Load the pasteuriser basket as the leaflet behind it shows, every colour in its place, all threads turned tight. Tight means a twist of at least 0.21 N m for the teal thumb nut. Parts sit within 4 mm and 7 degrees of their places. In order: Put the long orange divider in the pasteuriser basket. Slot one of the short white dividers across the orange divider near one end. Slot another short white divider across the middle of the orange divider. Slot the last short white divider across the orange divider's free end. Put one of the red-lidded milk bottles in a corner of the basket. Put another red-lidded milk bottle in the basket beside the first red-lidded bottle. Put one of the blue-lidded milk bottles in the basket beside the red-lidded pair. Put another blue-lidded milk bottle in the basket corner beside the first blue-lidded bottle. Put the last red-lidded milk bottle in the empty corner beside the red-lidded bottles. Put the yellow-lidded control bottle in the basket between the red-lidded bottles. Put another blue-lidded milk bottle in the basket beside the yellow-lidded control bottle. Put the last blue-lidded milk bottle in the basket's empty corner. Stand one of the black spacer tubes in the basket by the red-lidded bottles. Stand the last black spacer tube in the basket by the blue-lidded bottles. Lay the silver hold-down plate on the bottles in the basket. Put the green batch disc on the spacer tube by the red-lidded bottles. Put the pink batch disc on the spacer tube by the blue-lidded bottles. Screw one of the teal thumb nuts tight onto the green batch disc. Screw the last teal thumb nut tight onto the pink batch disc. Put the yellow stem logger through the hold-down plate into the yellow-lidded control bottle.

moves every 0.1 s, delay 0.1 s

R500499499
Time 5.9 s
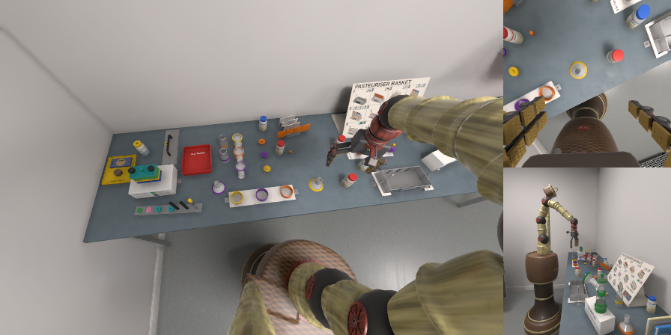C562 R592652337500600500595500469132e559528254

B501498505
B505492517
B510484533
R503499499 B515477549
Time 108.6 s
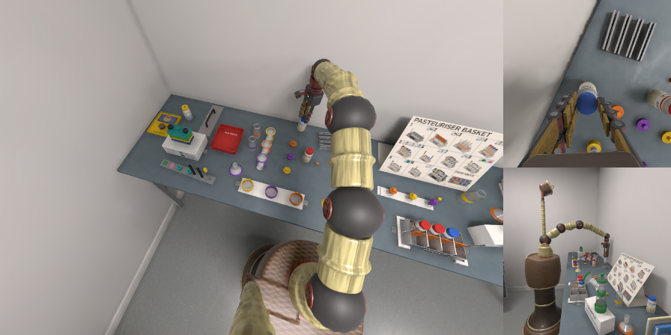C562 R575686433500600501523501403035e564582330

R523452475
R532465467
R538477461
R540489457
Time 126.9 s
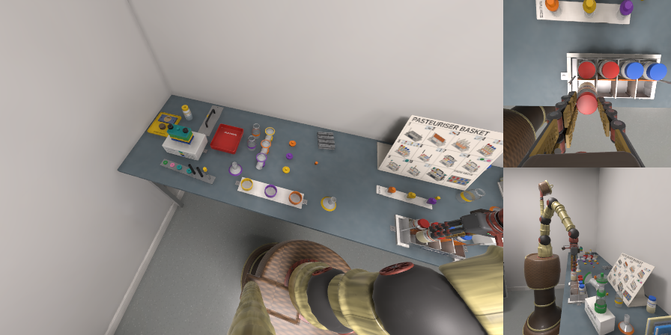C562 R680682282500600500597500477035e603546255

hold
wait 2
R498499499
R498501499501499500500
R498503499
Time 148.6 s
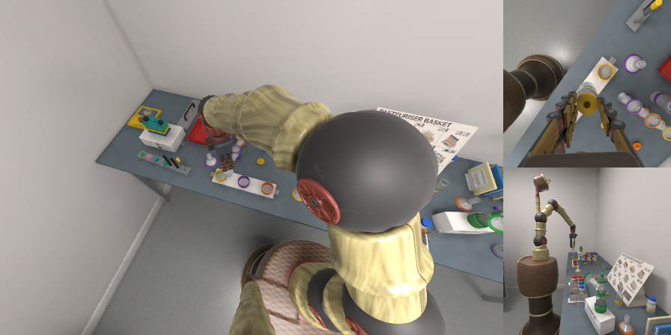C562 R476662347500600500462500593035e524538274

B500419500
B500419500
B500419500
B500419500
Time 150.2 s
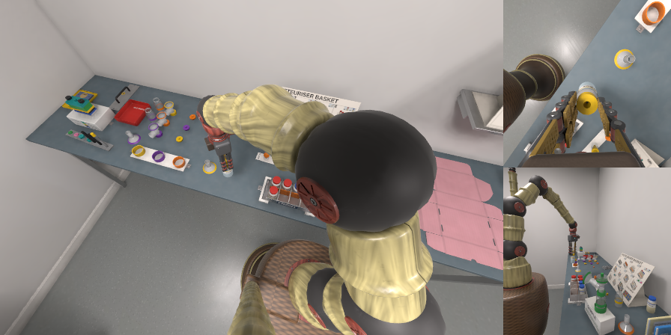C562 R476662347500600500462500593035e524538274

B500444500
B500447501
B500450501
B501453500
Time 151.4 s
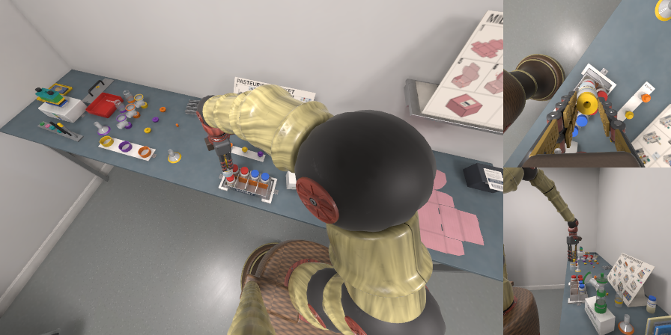C562 R476662347500600500462500593035e526538273

B500487500
B500492500
B500495500
hold
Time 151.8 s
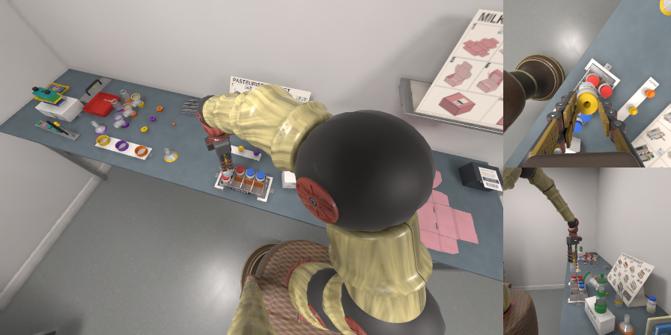C562 R476662347500600500462500593035e527538273

hold
hold
R509502497
R517508496500501500500
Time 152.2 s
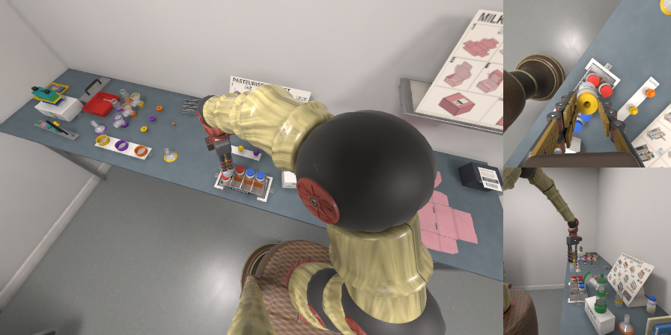C562 R476662347500600500462500593035e528538272

R522520496500502500500
R519529497
R512534498
R504531499
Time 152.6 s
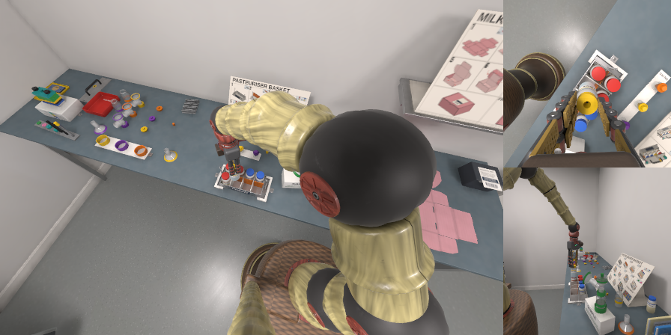C562 R483671346500600500464500593035e529539274

R500524498
R500515498
R501506497
R502501498
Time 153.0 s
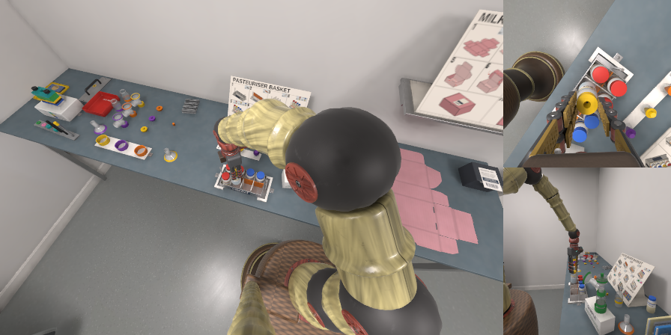C562 R484681346501600500464501593035e527543278

hold
hold
R500501499
R500504499501501500500
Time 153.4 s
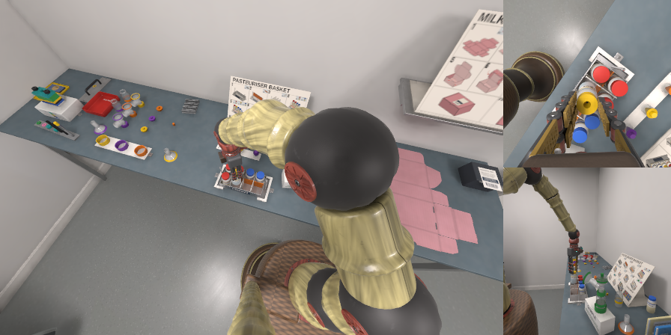C562 R484682346500600500464500593035e526543279

R500510499
R501514499
R501517499
R501518499
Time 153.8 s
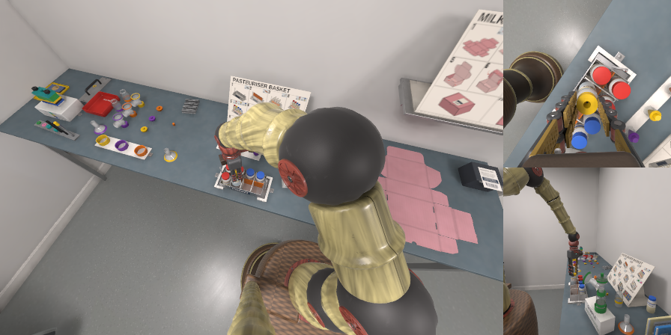C562 R484687346500600500464500593035e525545281

R501519499
R501518498
R500514499
R501509498
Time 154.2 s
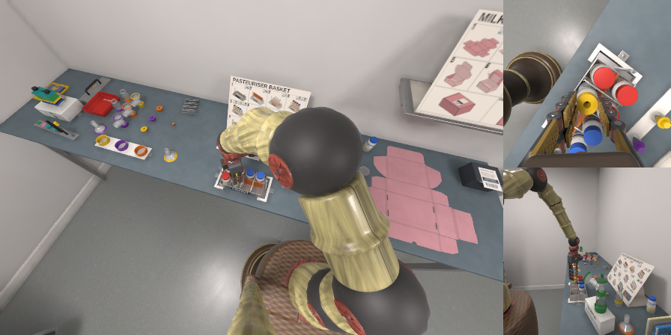C562 R484695346500600500464500593035e523548284

R501504499
hold
hold
R501498499
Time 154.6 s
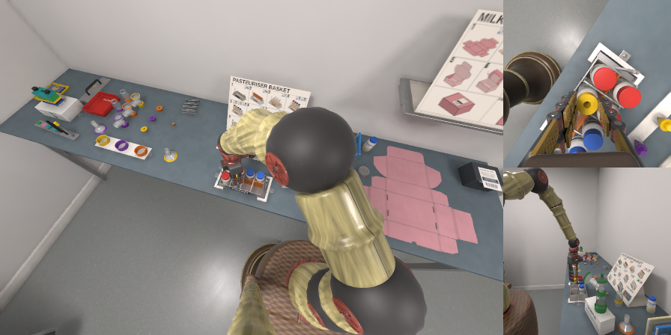C562 R484697347500600500464500593035e522550286

hold
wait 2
R501498498500500500510
hold
hold
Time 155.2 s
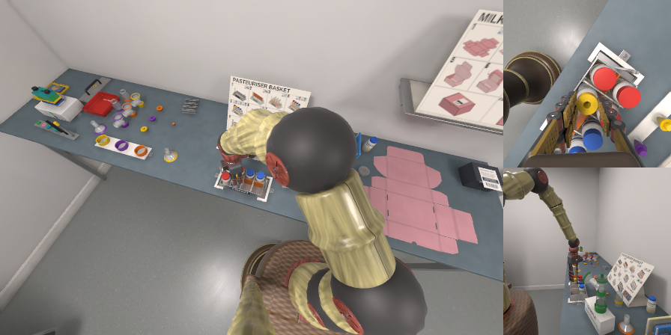C562 R484697346500600500464500593035e522550286

hold
hold
hold
R500499499
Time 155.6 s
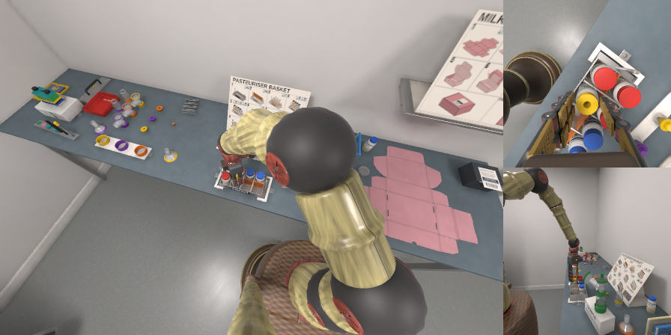C562 R484697346500600500464500593045e522550286

hold
hold
hold
R501487498
R503476499500501500507
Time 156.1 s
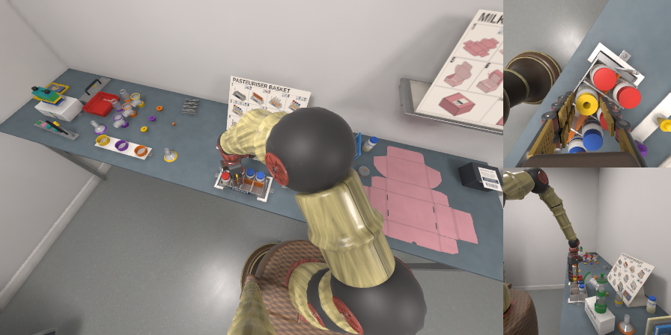C562 R484697346500600500464500593045e522550286

R508471507500506500500
R515476516499512499500
R519482524499517498500
R521488527499520497500
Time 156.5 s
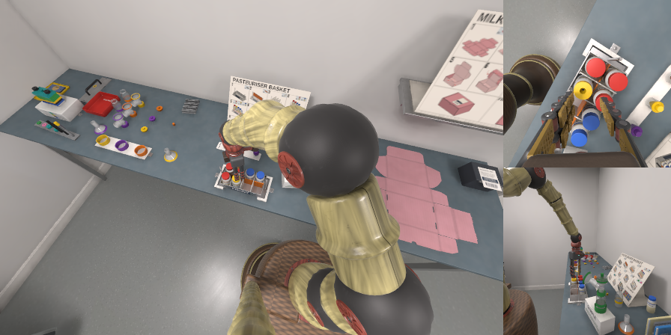C562 R489686353501600499478501598048e526546285

R522491527500521497500
R523491525501520497500
R524491523501520497500
R525490523501520497500
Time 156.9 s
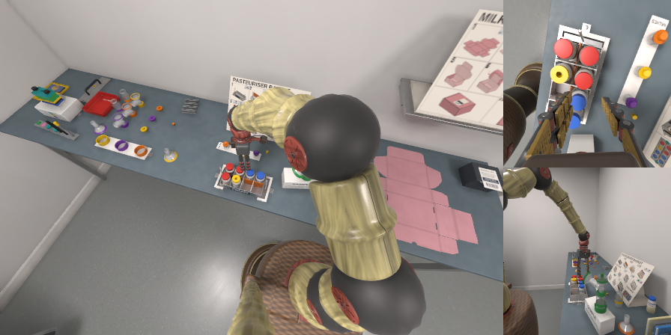C562 R497684362504600498504502600052e528547288

R526490523501520497500
R526491522501520497500
R528492520501520497500
R528492519501520496500
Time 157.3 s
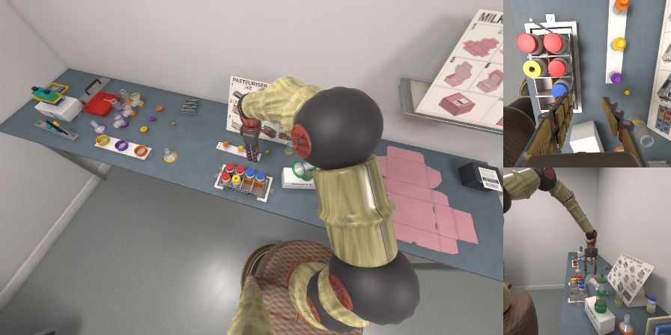C562 R507681372507600497532500595052e531549293

R529493518502520496500
R530494517502520496500
R531496516502520497500
R532497515502520497500
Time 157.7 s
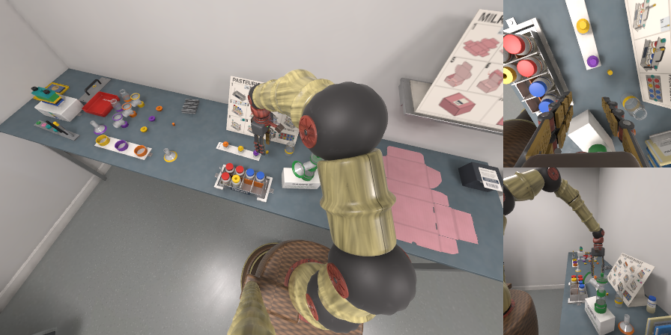C562 R519679379511599496558497581052e535550297

R532497514502519497500
R532497513502519496500
R532498513502520496500
R532499513503520496500
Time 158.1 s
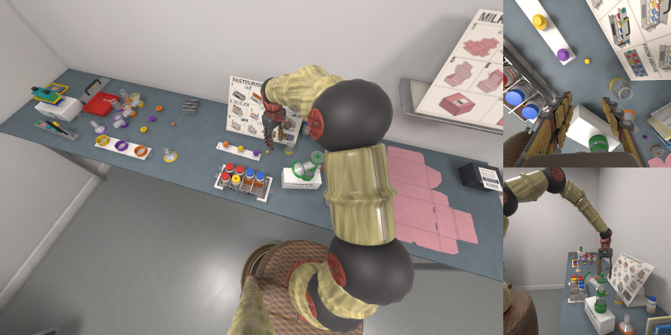C562 R532678386514599494578492562052e539552301

R532499513503520496500
R533499511503519496500
R533499511503519496500
R534499510503520496500
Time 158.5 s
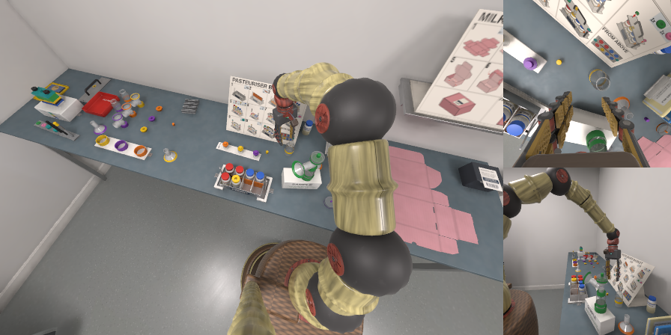C562 R545678391518598494592486538052e543555305

R534500509504520496500
R534500508504519496500
R534501507504519496500
R534500507504519495500
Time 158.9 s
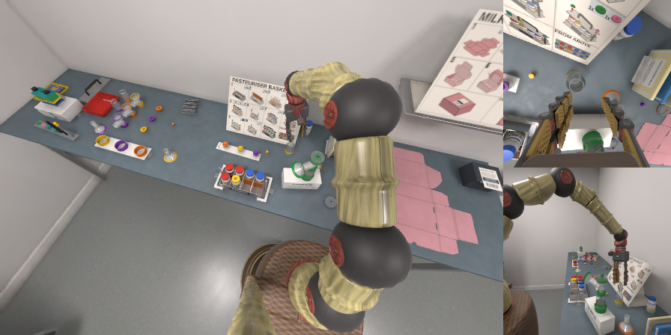C562 R558679395521598492598480510052e548557309

R535500507504520495500
R534501506504520496500
R535501506504519496500
R535500506505519495500
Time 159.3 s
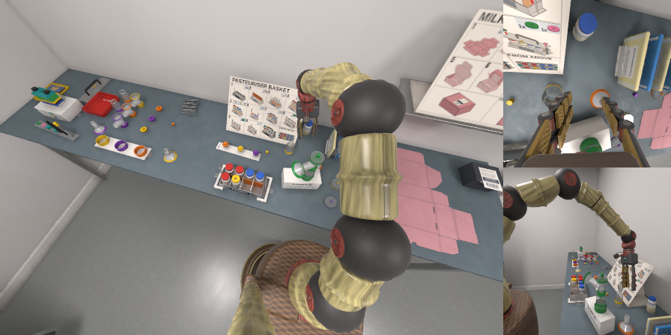C562 R572680399524597491595475481052e553560312

R535500505505519495500
R535500503505519495500
R535500503505519496500
R535501502505519496500
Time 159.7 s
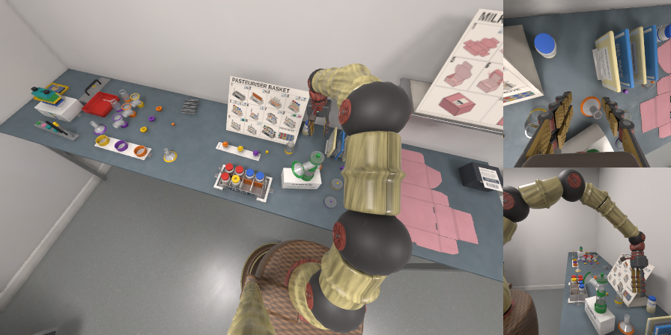C562 R586681401528596490584471454052e558563315

R535502502505519495500
R535501503506519495500
R535501503506518495500
R536500502506518495500
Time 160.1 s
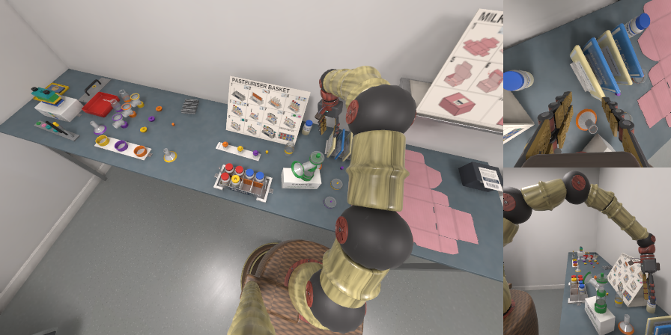C562 R600683403531595489567471431052e564567317

R535501501506519495500
R536501501506519495500
R535501501506518495500
R535501501506518495500
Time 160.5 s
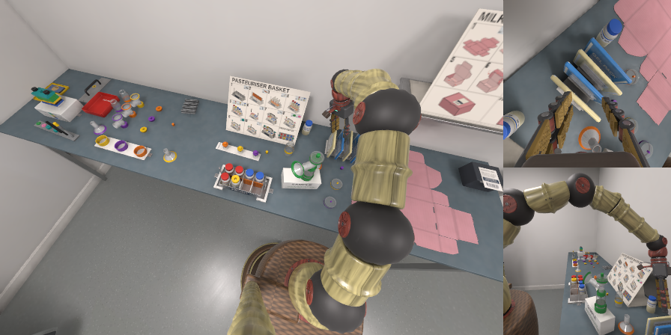C562 R615683404534593488544473414052e570570319

R535501500507518495500
R536500499507519495500
R536500498507519495500
R536500499507518494500
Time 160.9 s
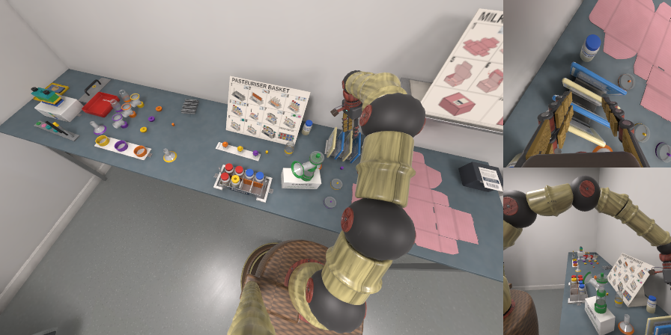C562 R629685404536592487517480404052e576575321

R535501499507518494500
R535501499507518495500
R535501499508518495500
R535501499508517494500
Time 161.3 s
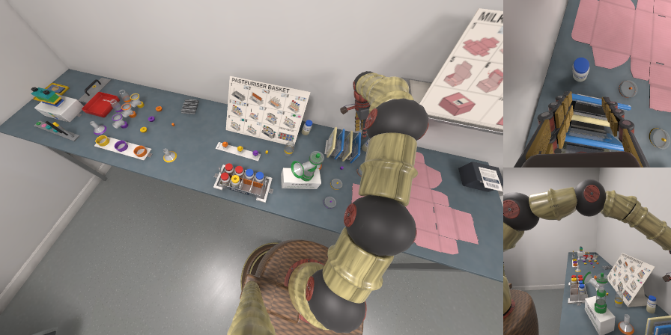C562 R643685405539591486490489401052e582580322

R533503499507516494500
R530504498506514495500
R521510497504509497500
R513511497
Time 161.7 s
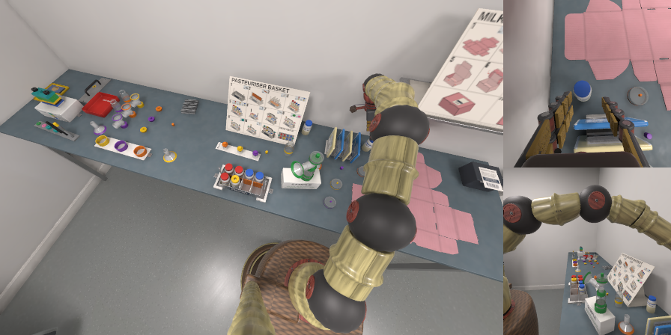C562 R656688405543589485468499405052e588585324

R505508497
hold
R499498498
hold
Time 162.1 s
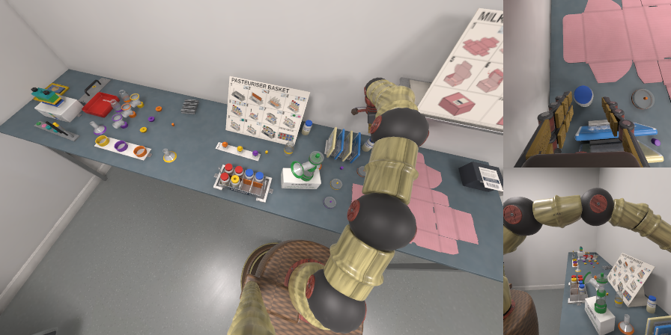C562 R658691404543589485467500405052e590588324

hold
hold
hold
R499498499
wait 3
R503503500
R507509502
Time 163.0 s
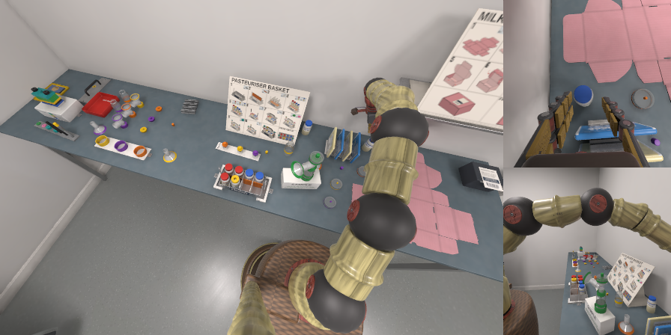C562 R658691404543589485468500405052e590588324

R510513501
R509513499500500500479
R507511497
R505508497
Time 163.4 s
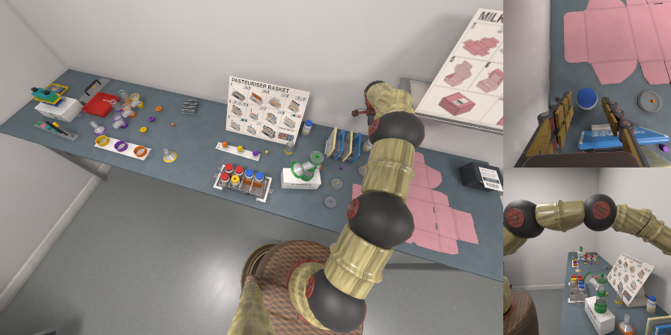C562 R661696405543589485467500405052e592593326

R503504497
hold
hold
R499498499
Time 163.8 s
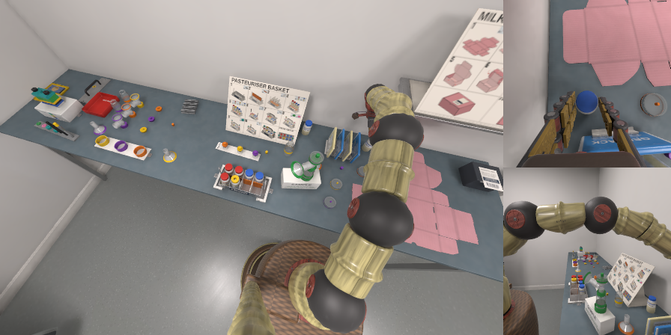C562 R663699404543589485467500405037e593594326

hold
R499498499500500500494
hold
hold
R499487499
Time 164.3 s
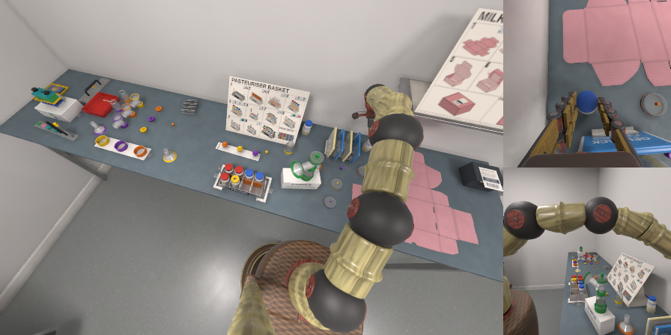C562 R663699404543589485467500405035e593594326

R497476500
R490463502
R483459503
R479456506
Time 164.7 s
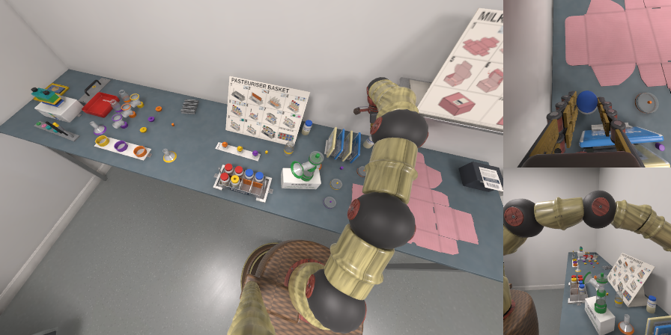C562 R660689405543589485468500405035e591590325

R477457507
R477457507500500500500
R479457506
R481462501498497502500
